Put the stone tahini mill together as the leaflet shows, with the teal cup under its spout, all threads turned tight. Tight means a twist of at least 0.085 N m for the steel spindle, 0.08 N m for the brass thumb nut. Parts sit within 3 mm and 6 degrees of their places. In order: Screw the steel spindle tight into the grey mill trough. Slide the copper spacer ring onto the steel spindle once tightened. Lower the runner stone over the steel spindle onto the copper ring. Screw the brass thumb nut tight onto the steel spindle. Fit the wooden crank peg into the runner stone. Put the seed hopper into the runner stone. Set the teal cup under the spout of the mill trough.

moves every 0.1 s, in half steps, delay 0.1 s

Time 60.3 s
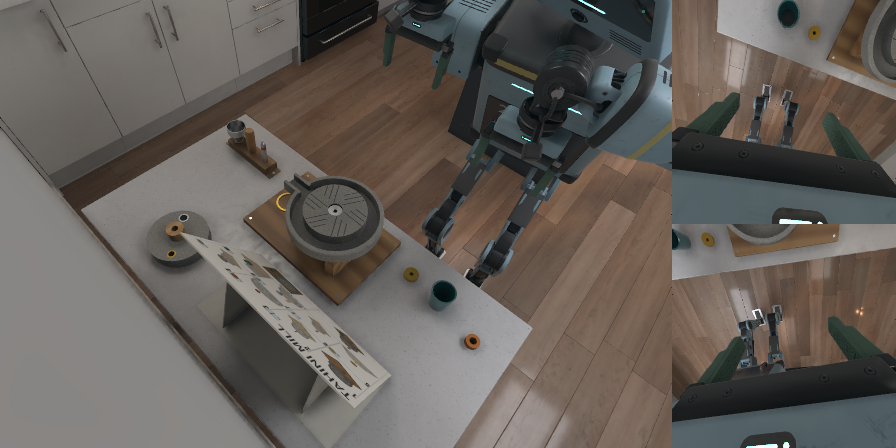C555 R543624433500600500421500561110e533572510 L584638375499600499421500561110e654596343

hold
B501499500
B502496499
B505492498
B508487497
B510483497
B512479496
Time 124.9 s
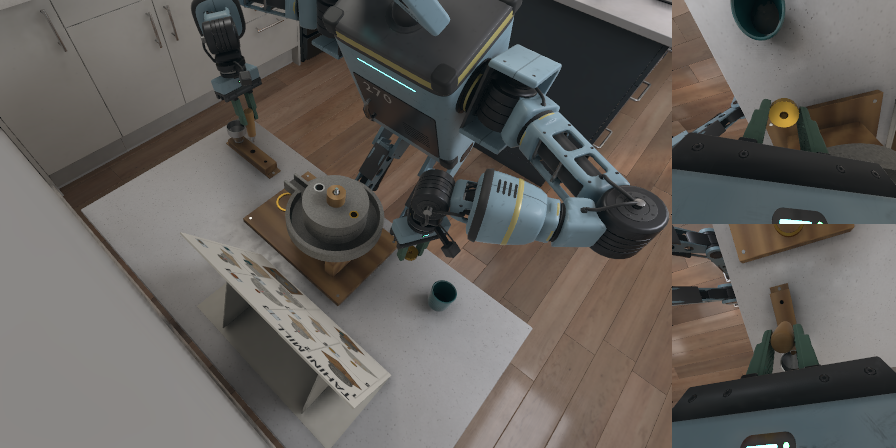C555 R450673454518597481430499429025e427630540 L545687366498600500406499466035e619625342

R539396450 L438396530500476498500
R537400454 L431400533500476500500
R533416463 L427408536500474500500e411442501
R525436472 L414418542500472500500e399436509
R515460482 L405434546500474500500
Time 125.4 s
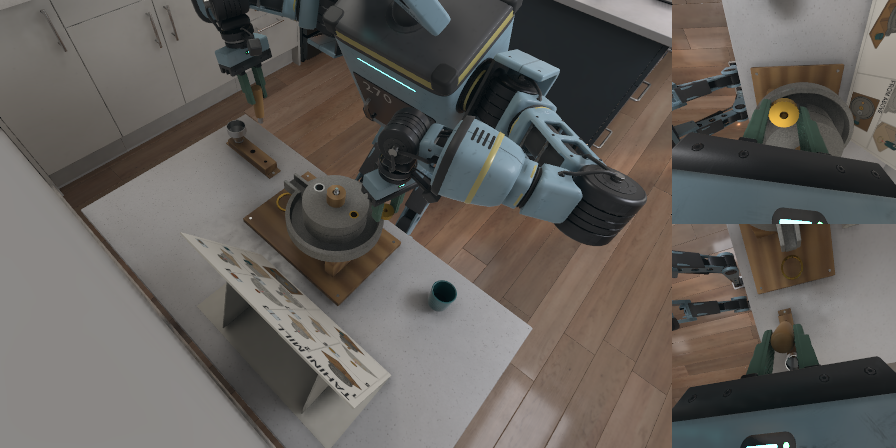C555 R459650443518597482430500428025e423621523 L528663374499600500416499446035e601614341

R506480491 L405456544500476500500
L414476542500478502500
L436490531500486502500
L458496521500492502500
L480500511
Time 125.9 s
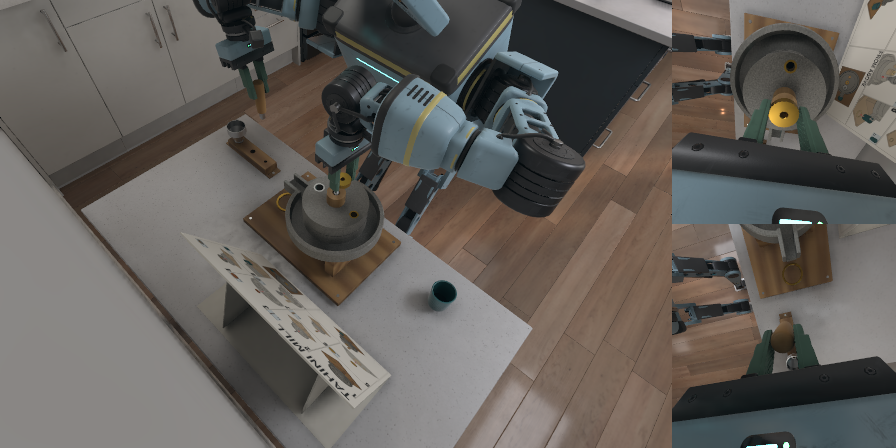C555 R460646442518597482430500428025e423618519 L506654385499600500427499431035e573603346

L493500503500498500500
hold
hold
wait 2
L502514498
L502528498e503508496
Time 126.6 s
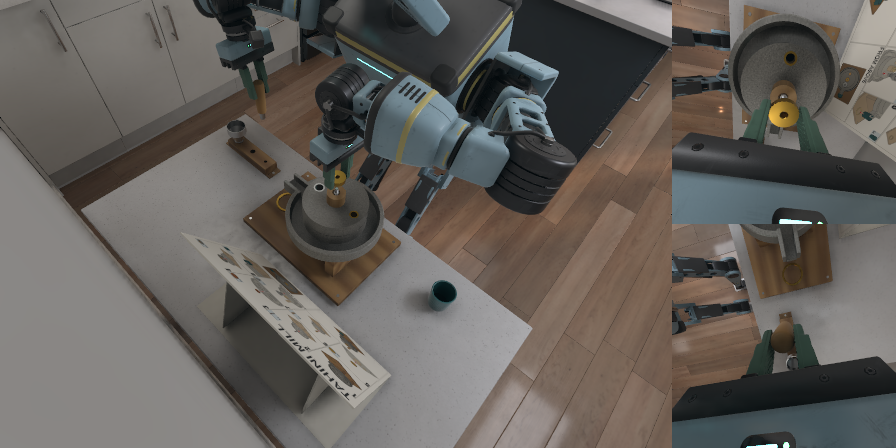C555 R460646442518597482430500428025e423618519 L505655385499600500428499431035e572604347

L502532500e503508496
L502526500
L500520500
L500518500500508500500
L500512500500550500500
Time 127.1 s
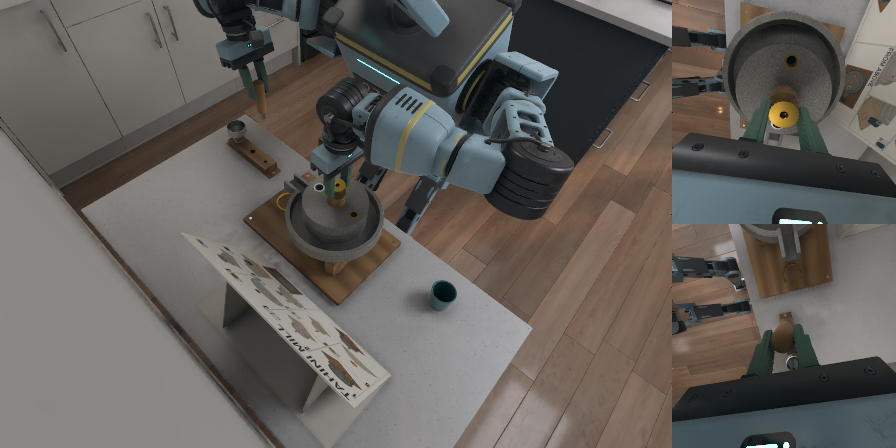C555 R460646442518597482430500428025e422618519 L505662385499600500428499431035e572606346

L500506498500594500500
L500506498500616500500e499520494
L500506500500620500500
L500506500500622500500
L500506500500622500500e494520497
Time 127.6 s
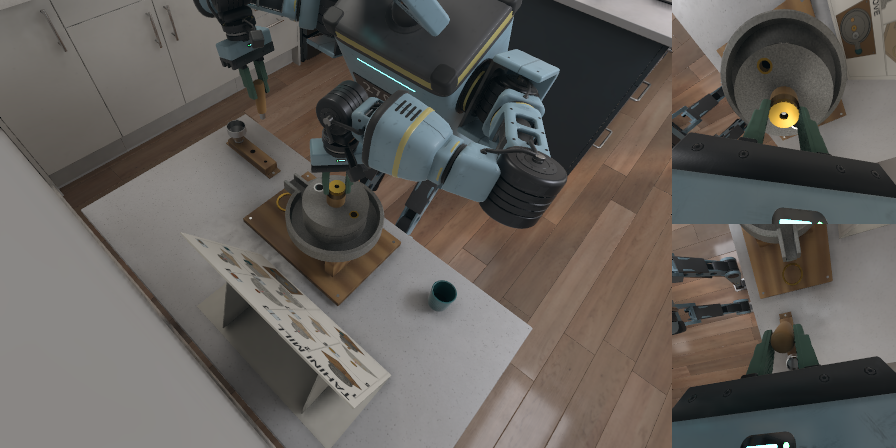C555 R460646442518597482430500428025e422618519 L505662385499600500401499514035e571612345

L502506500500622500500
L502506500500622500500
L502506500500622498500e494520497
L502506500500622498500
L502506500500622500500e496514497
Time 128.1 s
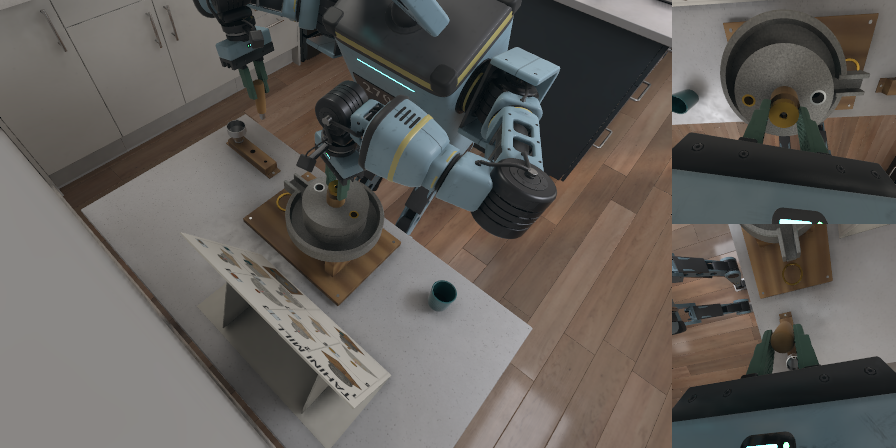C555 R460646442518597482430500428025e422618519 L505662386499600500460500592035e570616344

L502506500500622500500
L502506498500622500500
L502506498500620500500e496516499
L502506498500620500500
R500500498 L502506498500622500500
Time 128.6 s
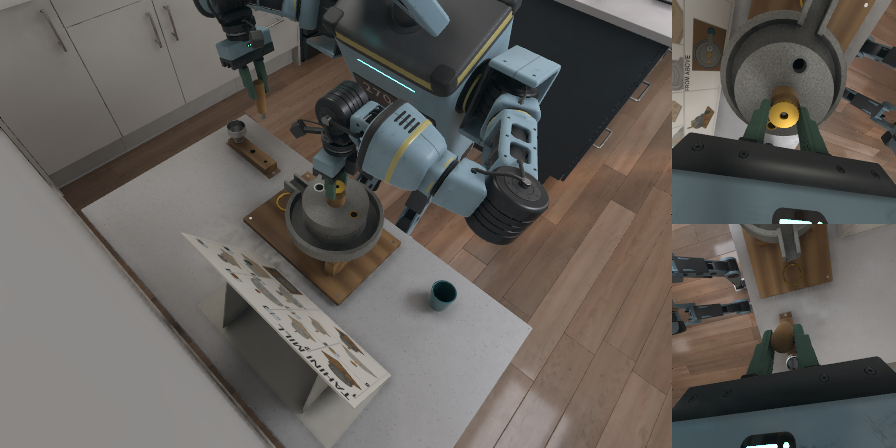C555 R460646442518597482430500428025e423618519 L505662386499600500573501569035e569620344

L502504498498622500500e496516499
L502504498498622500500
L502504498500622500500e498512500
L502504498500620500500
L502504498500618500500
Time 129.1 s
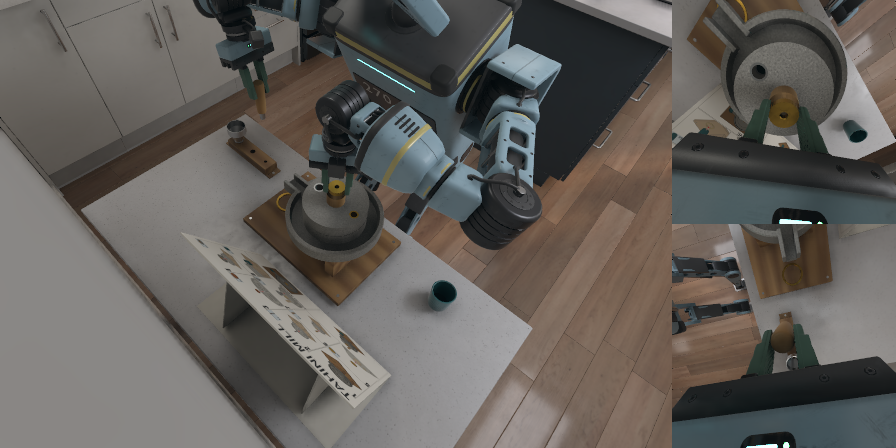C555 R460646442518597482430500428025e422618519 L505663386499600500597501474035e568623343

L502504498500618500500e498514500
L502504498500618500500
L502504498500616500500e502510498
L502504498500616500500
L502504498500614500500
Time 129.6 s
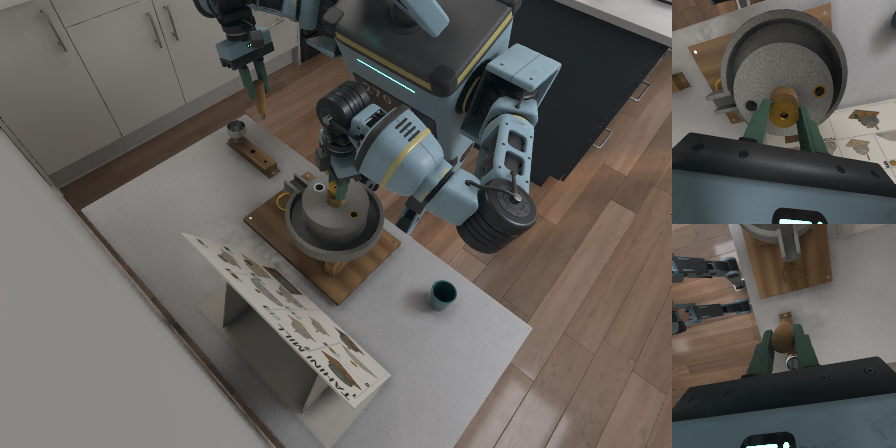C555 R460646442518597482430500428025e422618519 L505663386499600500512500401035e568627343

L502504498500582500500
L502504498500536500500
hold
hold
L502506498500490498510e506478499
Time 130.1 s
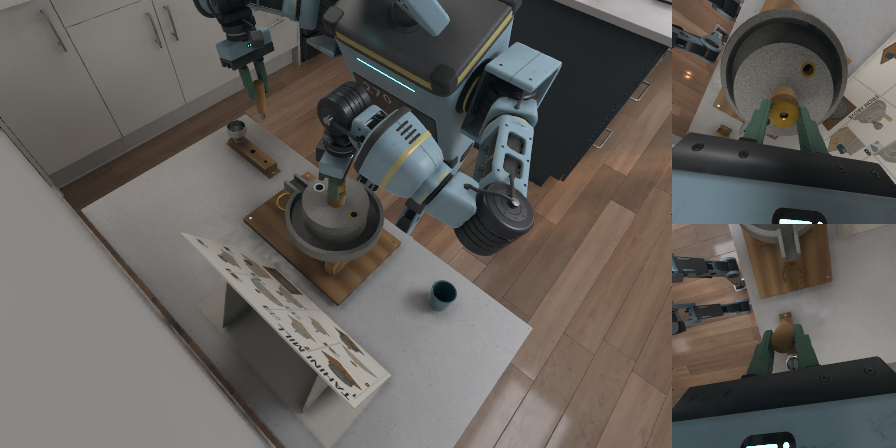C555 R460646442518597482430500428025e423618519 L505663386498600500466499406035e568629343

L502506498500472498508e508468499
L500500498500434500500
L500498500500400500500e504480501
L500498502500386500500
L500498500500384500500
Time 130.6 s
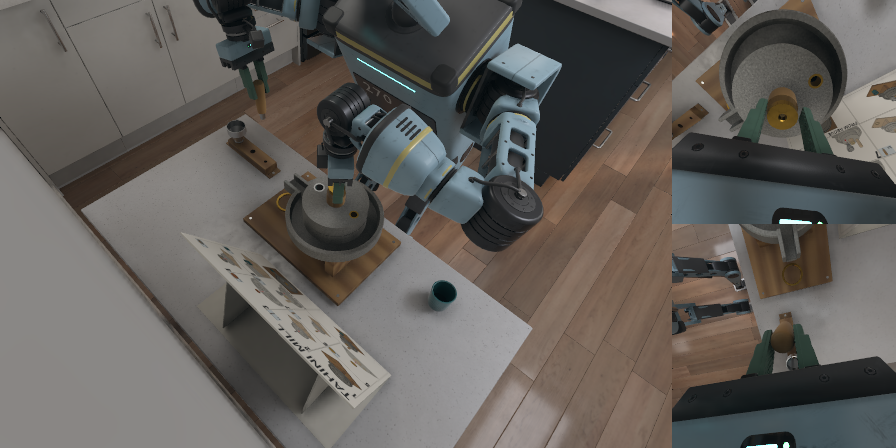C555 R460646442518597482430500428025e422618519 L506663385499600500522500402043e569622343

L500500500500382500500e500488502
Re502494502 L500500500500382498500
L500500500500382498500
L500498500500384500500e502484502
L500500500500382500500
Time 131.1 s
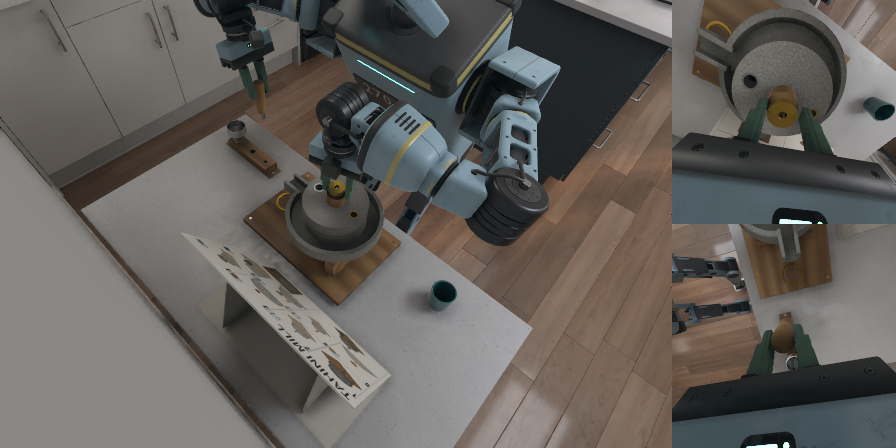C555 R460646442518597482430500428025e423618519 L505663385500600500597500475043e570619344

L500500500500382500500
L500502500500382500500e504482503
L500500500500384500500
L500498500500384498500
L500500500500382498500e501480504
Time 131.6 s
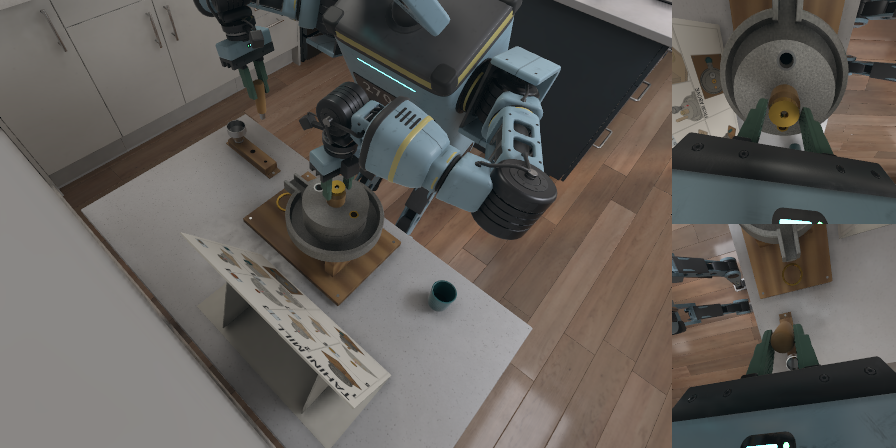C555 R460646442518597482430500428025e423617519 L506663385499600500567501574043e571615344

L498498500500382500500
L500498502500382500500
L502500502500382500500e503480505
L500500500500384500500
L500500500500384500500
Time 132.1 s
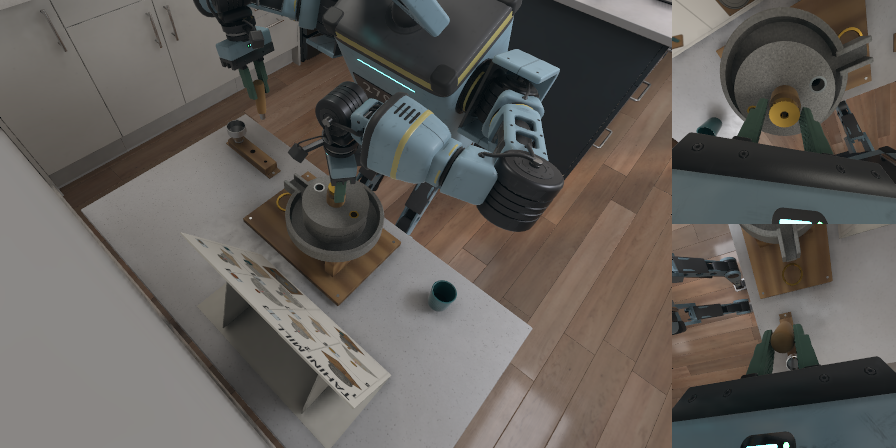C555 R460646442518597482430500428025e423618519 L505663386499600500464500593043e572609345

L500500500500382500500e501480506
L500500500500382500500
L500498500500382500500
L500500500500382500500e505476507
L500500500500384500500
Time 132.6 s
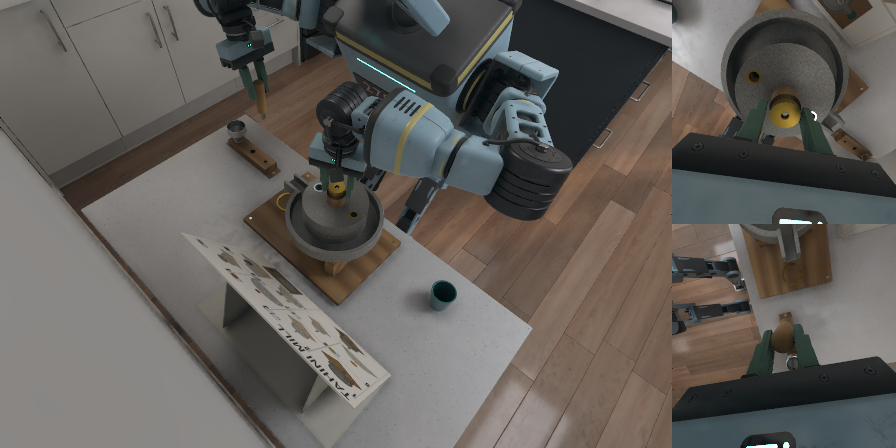C555 R460646442518597482430500428025e423617519 L505663385499600500402499522043e572606346

L500498500500382500500
L500498500500390500500e503476509
L500500500500432500500
L500500500500474500500
hold
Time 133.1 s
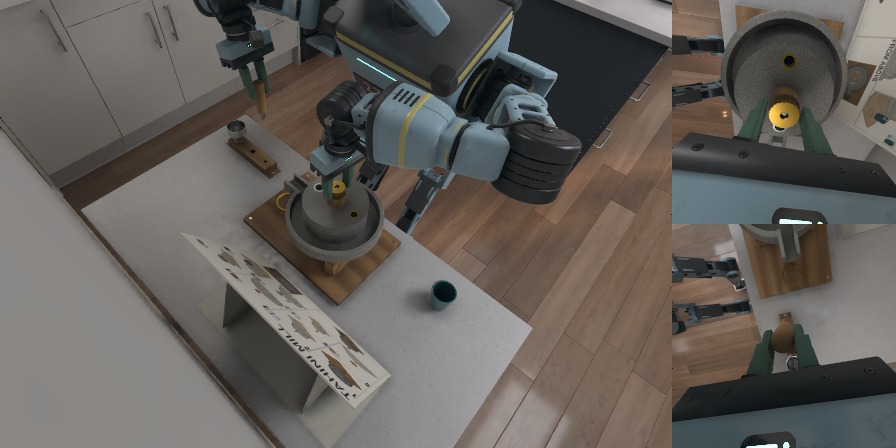C555 R460646442518597482430500428025e423617519 L505663386499600500426499432043e573599348

hold
L500500500500514500487
L500500500500530500500
L500500500500564500500
L500500500500600500500e499516494
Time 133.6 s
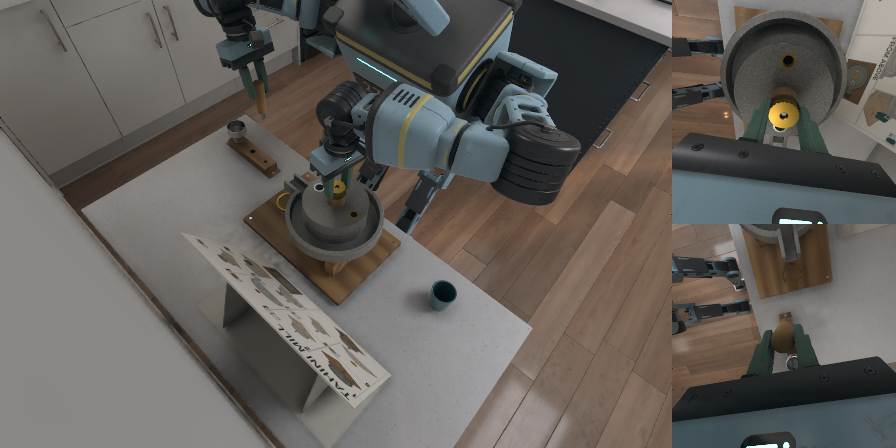C555 R460646442518597482430500428025e423617519 L505663385499600500420499440035e573600348

L500500500502616500500
L502500500502616500500
L502500500500618500500e497522493
L502500500500618500500
L502500500500618500500
